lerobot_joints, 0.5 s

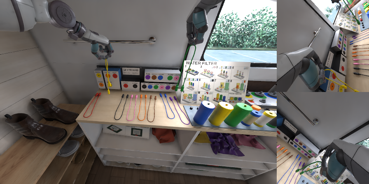R joints 153 51 -83 110 77 -102 54, 706 -242 389, -2 -21 -98, 100 -9 -1, 0, tips 24 51 134, 28 67 135, 9 56 78. L joints -6 135 45 97 122 -31 -23, 849 203 292, 33 3 -94, -58 80 -17, 0, tips 24 -51 134, 28 -67 135, 9 -56 78. Torso joints 288. Base. Head 0 35. Camera 263 0 454, 81 0 -58, 0 -100 0
{"right_j1.pos": 153.1, "right_j2.pos": 51.3, "right_j3.pos": -83.5, "right_j4.pos": 109.8, "right_j5.pos": 77.4, "right_j6.pos": -102.2, "right_j7.pos": 53.8, "right_grip.pos": 0, "right_thumb_x.pos": 23.6, "right_thumb_y.pos": 50.9, "right_thumb_z.pos": 134.4, "right_index_x.pos": 27.9, "right_index_y.pos": 67.3, "right_index_z.pos": 135.3, "right_middle_x.pos": 8.8, "right_middle_y.pos": 56.0, "right_middle_z.pos": 78.2, "left_j1.pos": -5.9, "left_j2.pos": 134.7, "left_j3.pos": 44.6, "left_j4.pos": 97.3, "left_j5.pos": 121.8, "left_j6.pos": -30.8, "left_j7.pos": -22.8, "left_grip.pos": 0, "left_thumb_x.pos": 23.9, "left_thumb_y.pos": -50.6, "left_thumb_z.pos": 134.3, "left_index_x.pos": 28.0, "left_index_y.pos": -66.9, "left_index_z.pos": 135.3, "left_middle_x.pos": 9.0, "left_middle_y.pos": -56.0, "left_middle_z.pos": 78.1, "t1.pos": 288.5, "forward.pos": 0.0, "left.pos": 0.0, "turn_left.pos": 0.0, "pan.pos": -0.1, "tilt.pos": 35.5}

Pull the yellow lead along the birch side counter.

{"right_j1.pos": 153.1, "right_j2.pos": 51.3, "right_j3.pos": -83.4, "right_j4.pos": 109.8, "right_j5.pos": 77.4, "right_j6.pos": -102.2, "right_j7.pos": 53.7, "right_grip.pos": 0, "right_thumb_x.pos": 24.5, "right_thumb_y.pos": 56.9, "right_thumb_z.pos": 131.2, "right_index_x.pos": 28.6, "right_index_y.pos": 63.2, "right_index_z.pos": 133.2, "right_middle_x.pos": 8.8, "right_middle_y.pos": 56.4, "right_middle_z.pos": 78.0, "left_j1.pos": 3.2, "left_j2.pos": 141.9, "left_j3.pos": 30.7, "left_j4.pos": 102.7, "left_j5.pos": 100.6, "left_j6.pos": -19.9, "left_j7.pos": 16.7, "left_grip.pos": 0, "left_thumb_x.pos": 24.9, "left_thumb_y.pos": -58.6, "left_thumb_z.pos": 129.4, "left_index_x.pos": 29.0, "left_index_y.pos": -60.8, "left_index_z.pos": 132.3, "left_middle_x.pos": 9.0, "left_middle_y.pos": -55.2, "left_middle_z.pos": 78.7, "t1.pos": 287.7, "forward.pos": 0.0, "left.pos": -0.1, "turn_left.pos": 0.0, "pan.pos": -0.1, "tilt.pos": 35.5}
